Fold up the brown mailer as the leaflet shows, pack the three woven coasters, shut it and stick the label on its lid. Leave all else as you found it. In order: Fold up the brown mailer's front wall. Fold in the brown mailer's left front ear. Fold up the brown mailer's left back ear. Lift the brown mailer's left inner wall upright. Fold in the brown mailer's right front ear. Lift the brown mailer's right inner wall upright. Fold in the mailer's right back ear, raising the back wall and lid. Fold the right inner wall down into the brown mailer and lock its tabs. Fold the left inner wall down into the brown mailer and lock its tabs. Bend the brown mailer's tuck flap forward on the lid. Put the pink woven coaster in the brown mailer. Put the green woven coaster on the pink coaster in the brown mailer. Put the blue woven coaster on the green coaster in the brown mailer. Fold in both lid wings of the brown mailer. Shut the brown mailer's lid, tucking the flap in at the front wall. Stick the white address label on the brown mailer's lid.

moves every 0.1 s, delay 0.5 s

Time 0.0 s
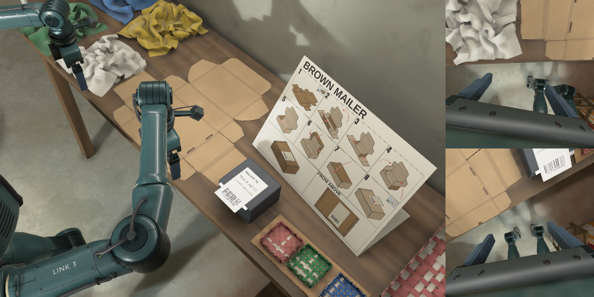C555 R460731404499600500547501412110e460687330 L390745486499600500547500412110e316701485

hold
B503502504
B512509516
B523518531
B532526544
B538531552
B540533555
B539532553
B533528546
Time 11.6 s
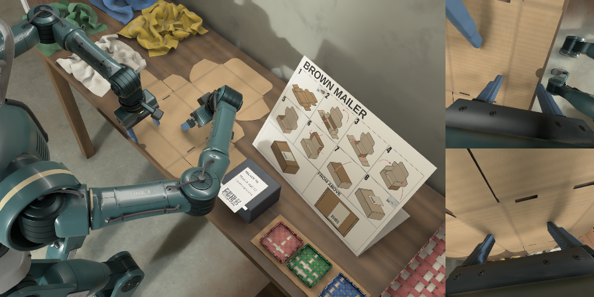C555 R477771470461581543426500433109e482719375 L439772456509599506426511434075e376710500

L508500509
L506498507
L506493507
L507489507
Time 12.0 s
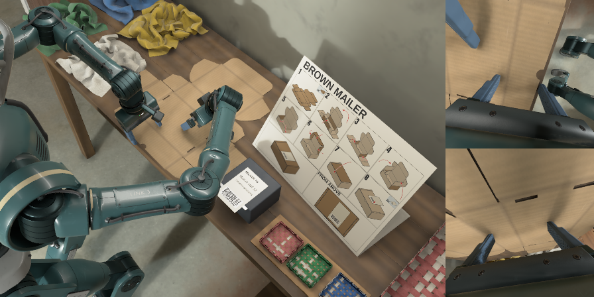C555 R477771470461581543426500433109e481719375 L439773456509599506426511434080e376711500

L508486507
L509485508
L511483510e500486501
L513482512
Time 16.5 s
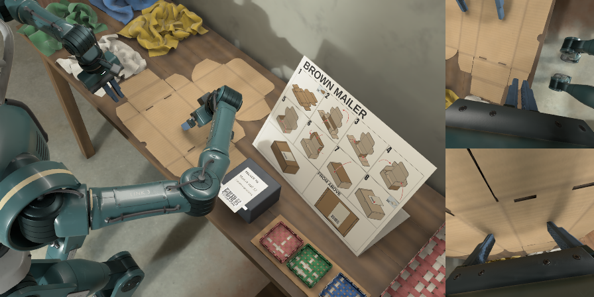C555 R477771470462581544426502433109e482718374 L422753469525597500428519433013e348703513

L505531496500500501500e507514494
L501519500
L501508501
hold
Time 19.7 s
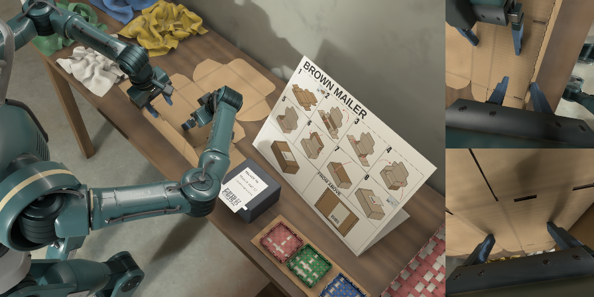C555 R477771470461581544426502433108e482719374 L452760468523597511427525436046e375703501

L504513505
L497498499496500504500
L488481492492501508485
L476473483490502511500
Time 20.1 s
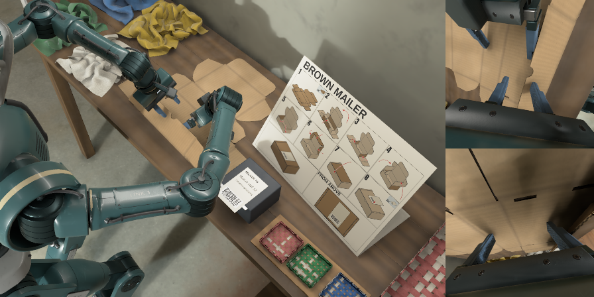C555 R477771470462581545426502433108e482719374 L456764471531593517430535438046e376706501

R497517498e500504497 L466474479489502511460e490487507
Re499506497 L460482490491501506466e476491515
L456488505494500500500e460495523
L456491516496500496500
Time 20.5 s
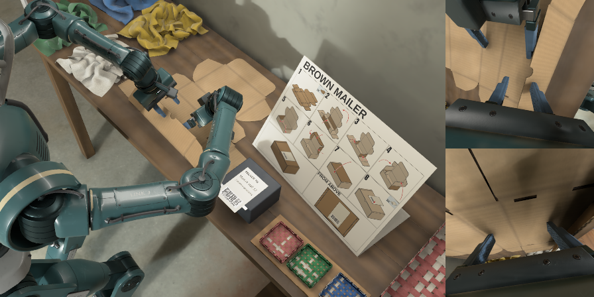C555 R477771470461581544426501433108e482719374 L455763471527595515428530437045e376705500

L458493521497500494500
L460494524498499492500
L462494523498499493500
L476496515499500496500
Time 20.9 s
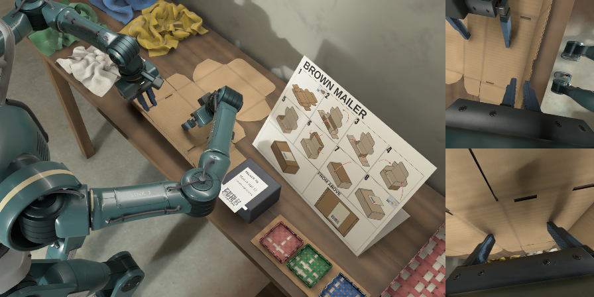C555 R477771470461581544426501432108e482719374 L441754465517599502425514435011e371701504

hold
L501501500500500500500
hold
hold
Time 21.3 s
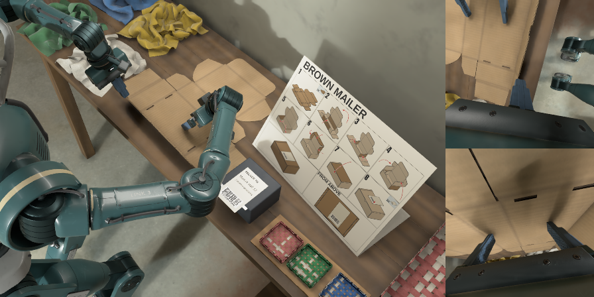C555 R477771470461581544426501432108e482719374 L423750474527596498427519434000e348702513

L497521503501499496500
L495541505502498492500
L499551507503498491500
L509547509503498492500e494522498
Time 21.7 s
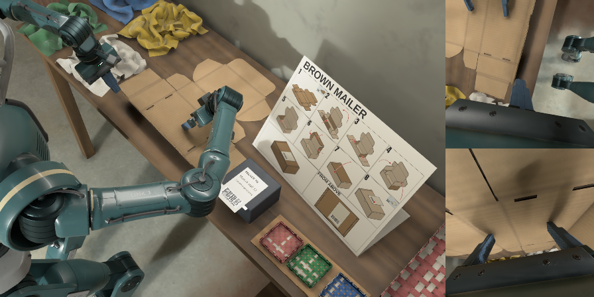C555 R477771470461581544426501432108e482719374 L419750476529596498428521434000e338702515

L520530515502499495500
L528511519
L533501517498500502500
L535500512496501505500
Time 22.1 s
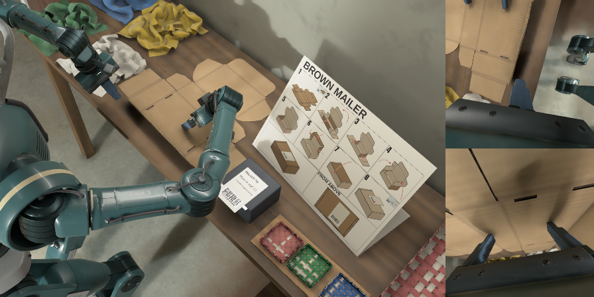C555 R477771470461581544426501432108e482719374 L417760477536593500431527433000e334707515

L536501505494503508500
L534500496492503510500
L528498482490504511500
L521498471490504511500
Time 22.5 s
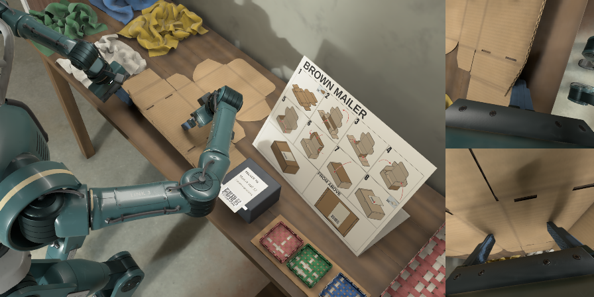C555 R477771470461581544426501432108e482719374 L426771483541591503433532433000e335713514

L510497465492503509500
L501498465494502507500e519497492
L497499478497501504500
L500498495499499502500
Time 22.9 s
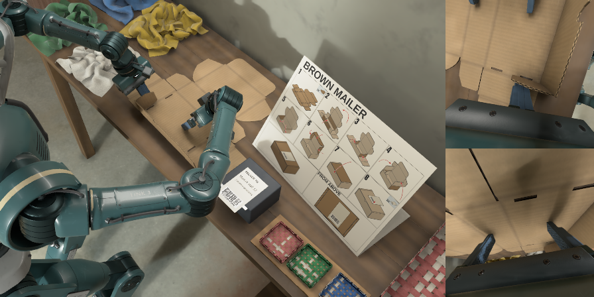C555 R477771470461581544426501432109e482719374 L440771484529595492428517433000e351713512

L503487515500488504500
L506474529501476508500
L504466530501469510500
L500466524500467509500
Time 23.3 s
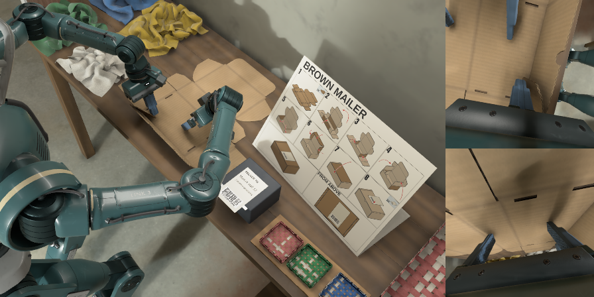C555 R477771470461581544426501432108e482719374 L444769470517597481424501436000e364713507

L499472520499466507500
L502481521499466506540e501484499
L505491523499466506540
L508497525498466505540
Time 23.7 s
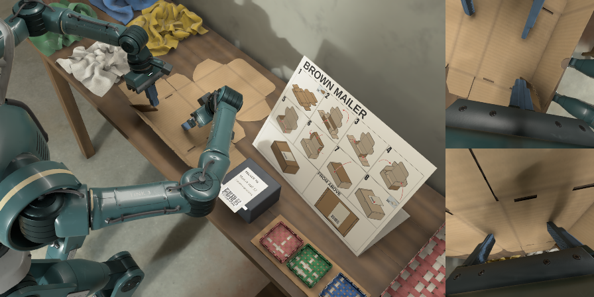C555 R477771470461581544426501432109e482719374 L445762477513598485440496420000e365709507

L509501526498466504533
L510504526498466504500
L511507526498466504500
L513510529498467504500
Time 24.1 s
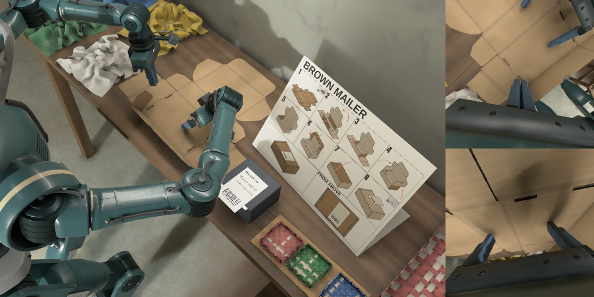C555 R477771470461581544426501432108e482719374 L445751485509599490487491401008e366701506

L518521531500476503500e521506487
L521534530501486503500e528511480
L516546523501494502500e524519481
L509551515
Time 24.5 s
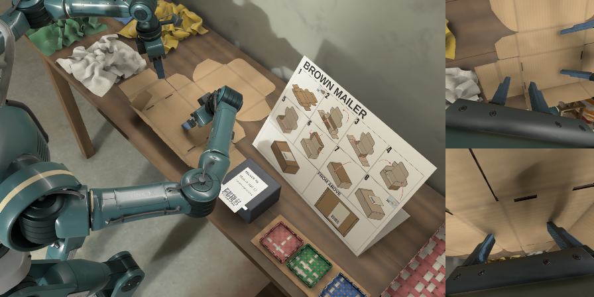C555 R477771470461581544426501432108e482719374 L448751496508599491536489408044e369700505

L504539508
L502522503
L501509501
hold
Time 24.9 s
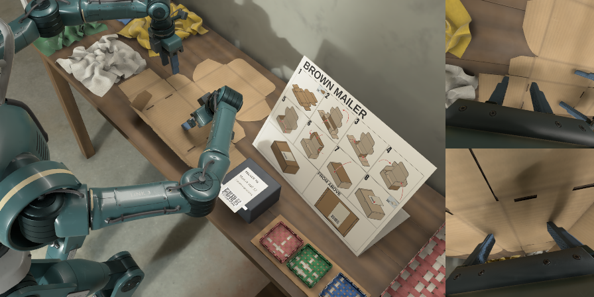C555 R477771470461581544426501432108e482719374 L455761508505600493564491424045e378703499

L501505501500500500500
hold
R497516499
R498511500 L501504499
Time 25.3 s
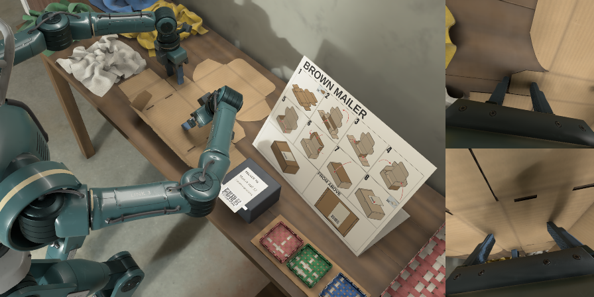C555 R477771470461581544426501432108e482719374 L457774511505600493564491424045e382711495

R500506500 L502504497
R503505496 L505504492
R506505492 L509503488
R506505492 L509503488
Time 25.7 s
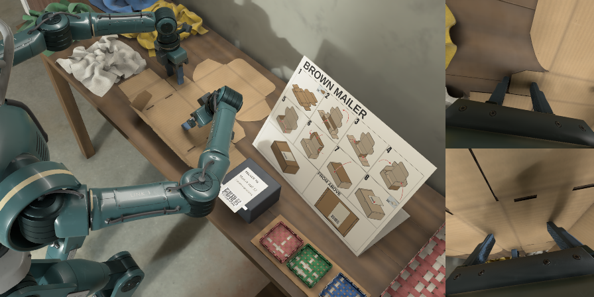C555 R477771470461581544426502433108e482719374 L457774511505600494564492424045e383711494

R505506495
R503511498
R502516499
R502517499
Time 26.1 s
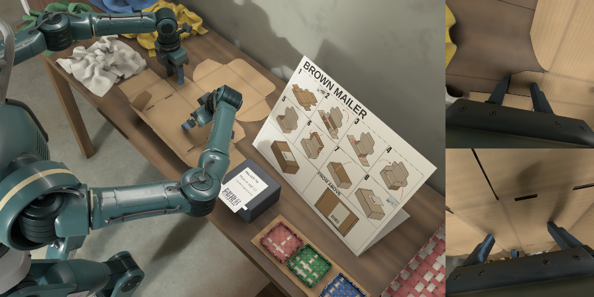C555 R478771470462581544427502432110e482719374 L457774510505600494565493424046e383711494

hold
hold
hold
L502503496
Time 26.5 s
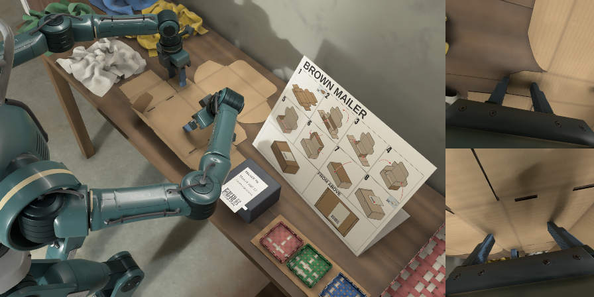C555 R479771468462581544426502432110e482719372 L459774509505600495564493424046e384711493

hold
L502501496
L502498495
L502494495
L503491494
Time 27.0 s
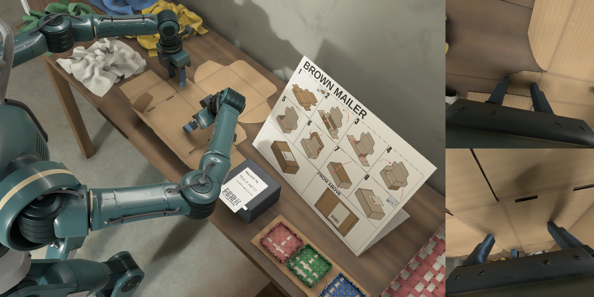C555 R479771468460581544426500432110e482719373 L459774508505600495564493424046e384711493

L504489494
L505487492
L507486491
L508486489
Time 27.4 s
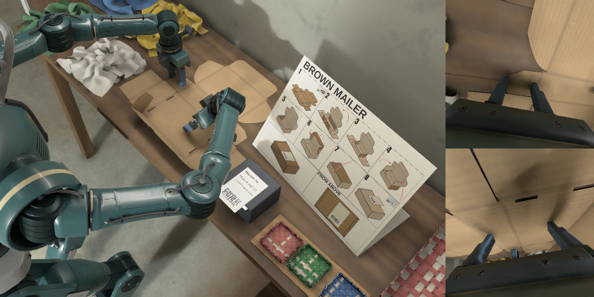C555 R479771468460581544426500432110e482719373 L459774508505600495564493424046e384711493

L510487487
L511489485
L513491483
L514494482497501499500
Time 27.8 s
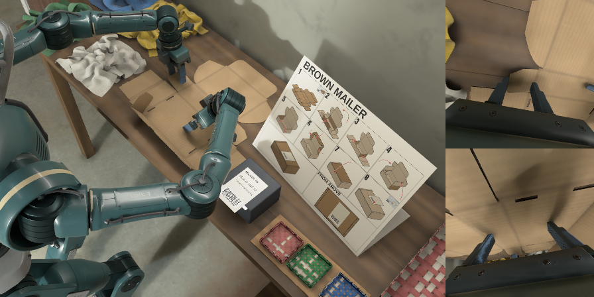C555 R479771468460581544426500432110e482719373 L459769508505600495564492424046e384709494

L518499478494500496500
L520504475490500493500e504503495
L520513475488501491500
L516523480489501493500
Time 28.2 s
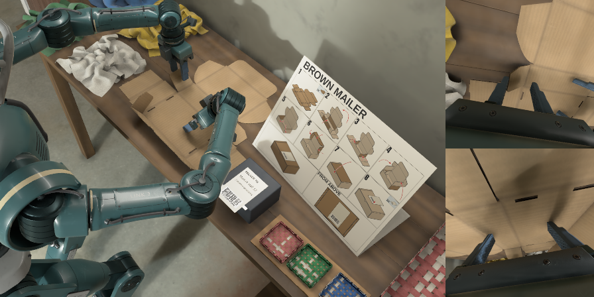C555 R479771468460581544426500432110e482719373 L462762504505600495564493424046e386706491

L510538487
L507544492
L506524494500500500500
L502506500
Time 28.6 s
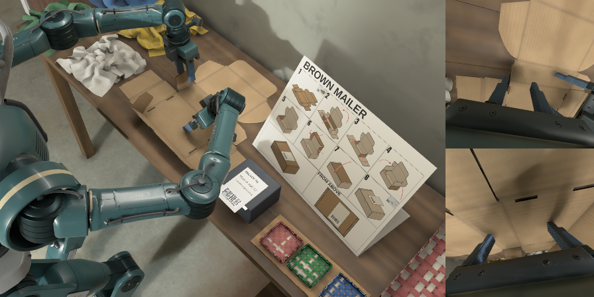C555 R479771468460581544426501432110e482719373 L468758497511599489564485425045e390704488

L494486509502500501500
L486470518504500503500
L481460523506500505500
L478461522507500506500
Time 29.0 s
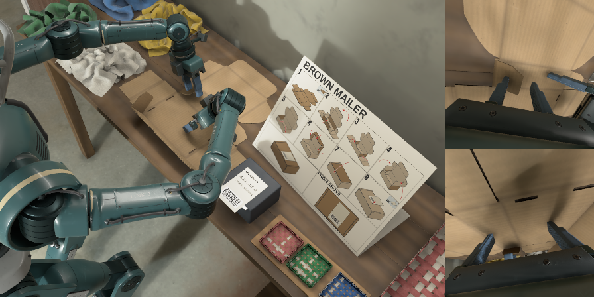C555 R479771468460581544426500432110e482719373 L473769490516597480562474426045e391711485

Re500504498 L470472521506500506500e477479523
L461485520504500504500e465486532
L456496518e457494534
L454503516500500501500
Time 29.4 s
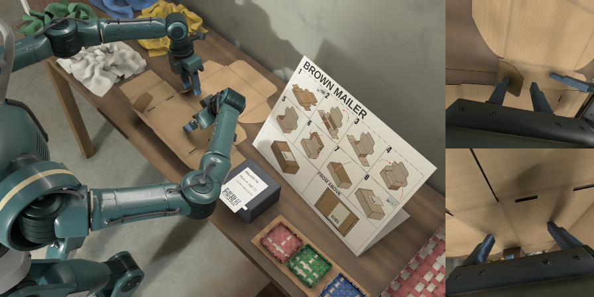C555 R479771468460581544426500432110e482719373 L470765493515598483563478425045e389709488

L454510512
L455513509500500501500
L458523504
L463531501500500501500
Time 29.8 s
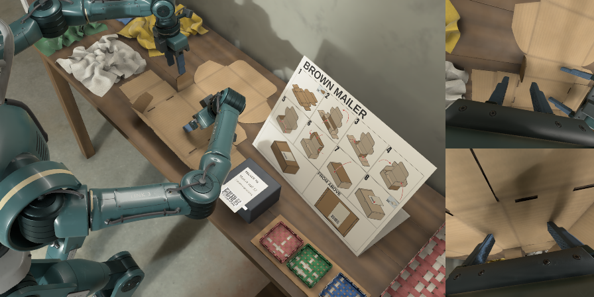C555 R479771468460581544426500432110e482719373 L458752502508599492564489424045e379700498

L474539500
L485543501500500501500e489516502
L494534501e497511500
L499521501
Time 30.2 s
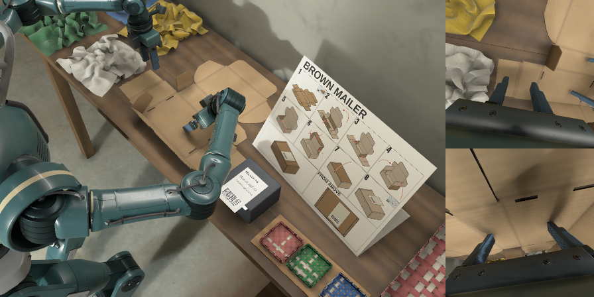C555 R479771468460581544427500432110e482720373 L438755507507599493564490424045e359702510

L501510501
hold
hold
L506504496498500499500
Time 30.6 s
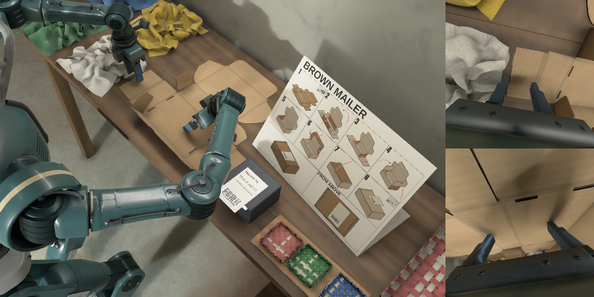C555 R479771468460581544427500432110e482719373 L426770507506600493564491424045e348708513

L509502492497500498500
L510500491496501497500
L507498494497501497500
L506494495497501496500
L506489495497501497500
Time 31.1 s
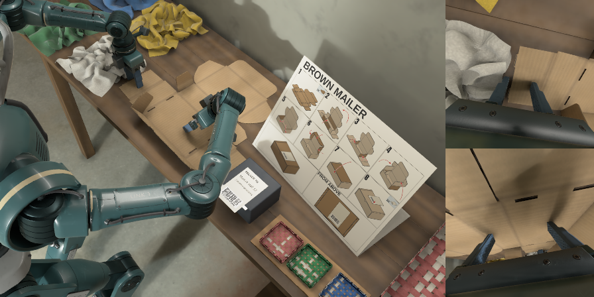C555 R479771468460581544426501432110e482719373 L425774507506600493564491424045e348710513

L507486494497500497500
L509486492498500498500
L510485490499501499500
L512484488500501500500
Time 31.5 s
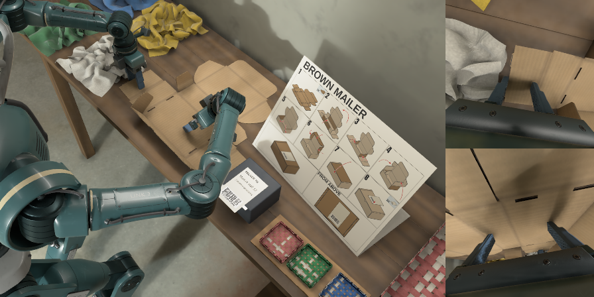C555 R479771468460581543427500432110e482719373 L426774506507599491564489424047e348710513

L514485485501501501500
L516487483501501501500
L517491481500501501500
L519496480499500500489e518496494
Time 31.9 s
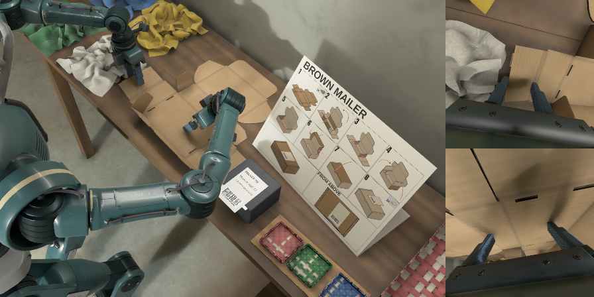C555 R479771468460581543427500432110e482719373 L427769505509599490564486425047e347709513

L521500483495500496500e511501496
L522505487490501492488e505509498
L520511490488501489500e496516501
L516517493489500490493e495517501
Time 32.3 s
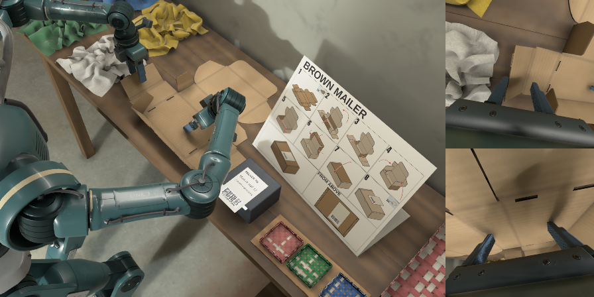C555 R479771468460581543427501432110e482719373 L430761501506600493564491424047e353705512

L504518502499500499500
L494513511509500507485
L488506516515500512500
L486504519515500513486
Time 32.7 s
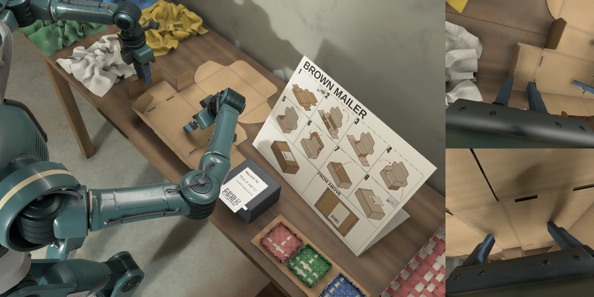C555 R479771468461581544427501432109e482719373 L437758494510599488564484424030e358704510

L490506515510500509500
L497508506
hold
hold
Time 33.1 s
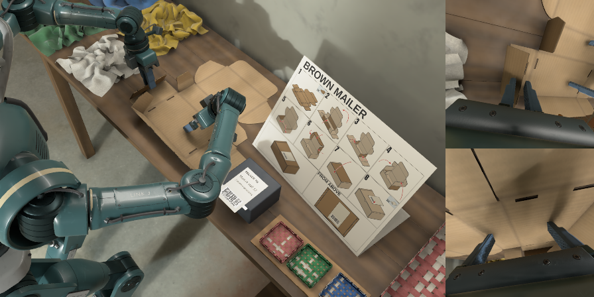C555 R479771468460581544427500432110e482719373 L439763494512598486563481425014e358707510

L503499499501500501500
L505490498502500503500
L508481495504501504500
L510477491505500505500
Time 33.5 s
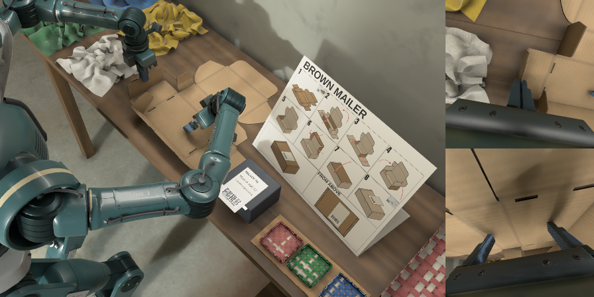C555 R479771468460581544427501432110e482719373 L434762499500600501564501423002e361703509

L513477487505500505500e522483487
L516477484504500503500e521482486
L519479480500500500500
L521482477496501497500
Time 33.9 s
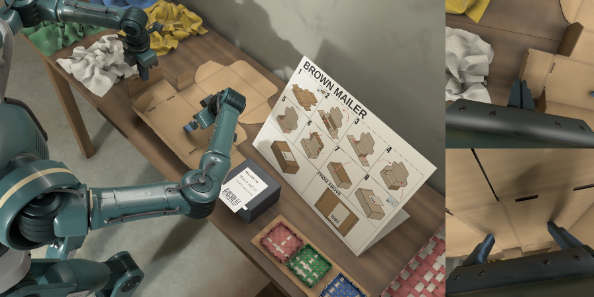C555 R479771468460581544426501432110e482719373 L435760499497600504564505423002e362702508

L522489476493501494500
L521496477492500493500
L515501484
L506505495496500496500
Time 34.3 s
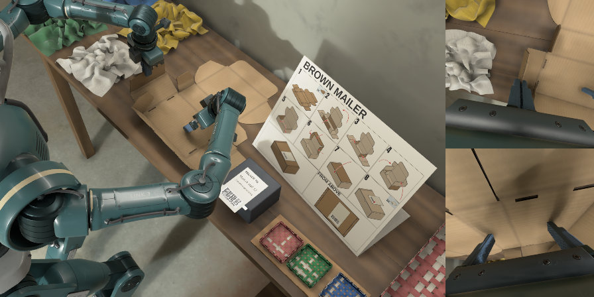C555 R479771468460581543427500432110e482719373 L439750494489599513563517424002e371695503

L493506510495501496500
L483508523493500494500
L480514527492500493500
R502514498500500495470 L482517525491500493500e463514520
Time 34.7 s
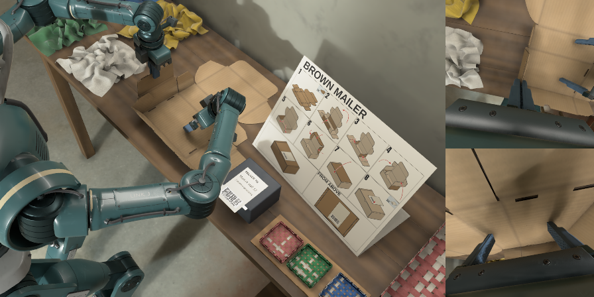C555 R479771468460581544427501432110e482719373 L447744485495600506564508424002e377693499

R506503495498499493500 L487518518491500493500e470512515
R512490491495499490500 L490516515493500494500
R516477490494499489500 L485509520496501497500
R511469489494498490460 L476502528
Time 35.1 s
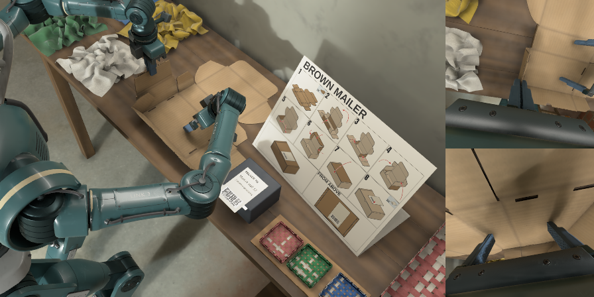C555 R479771468460581544427501432110e482719373 L442745490501600499564499423002e371695504

R501474488497491490460 L473499533
R492482486499483490460 L475500531500499500518
R488485484500479490468 L484501519
R487485484501479491500 L493498507500500501526
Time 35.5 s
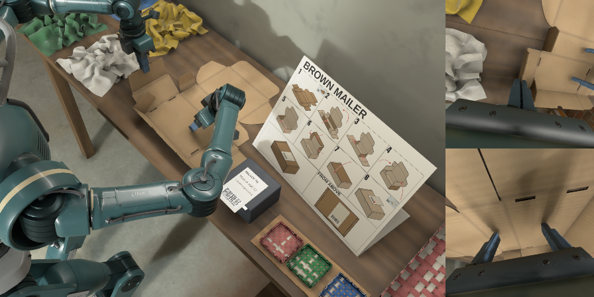C555 R482769465466586538428502431082e483716372 L436752498510599489563485424002e357701510

R487486484501479491500 L498483502
R487486484500479491500 L500468501501501501520
R486486485500479491500 L511470487506508504500e520479494
R486487484500479491500 L523482471511517507500
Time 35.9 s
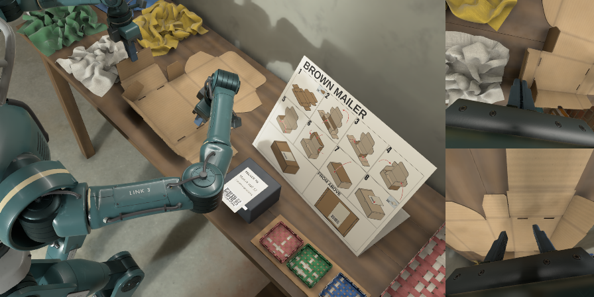C555 R481759460474592530441509420048e484708370 L426752511510599488563484424007e346702514

R487490483501479490500 L527493465511526506500
R486492483502480490470 L523500469507532502540
R483496482503480490500e501491485 L517504476502534498540
R483499481504480490500e501494481 L514507479499535497540e511505496
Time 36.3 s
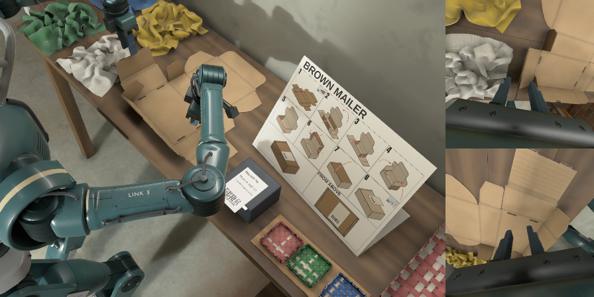C555 R475752453479595523470516406030e485704366 L425743511509599489562486423041e345699514

R483502479505481490500 L512509481498535496536e506506498
R482504479505481489500 L511512483498535496500e506506498
R481506479505481489500 L510518484497535496500
R482506480506481489500 L510523485497534495500
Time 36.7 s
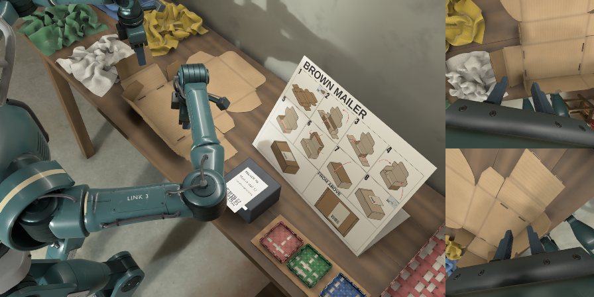C555 R469748446487597520502521402026e486701362 L435740498501600500527500404054e360694509

R483510481506482489500 L510535488498532495500
R485516483506483489500 L510547490499529494500
R493525491506489491500 L509554492499527494500
R500533499506495493500 L508553493499524495500
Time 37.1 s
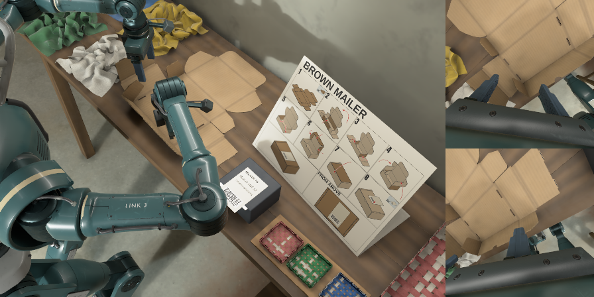C555 R462749437496597525533525409000e486699354 L440745490505600495476497403090e364696507

R504536505505499495500 L505543496500515497500e503519496
R507534508504500497500 L502531499
R515521515502501498500 L500515500
R523509523 L500516500
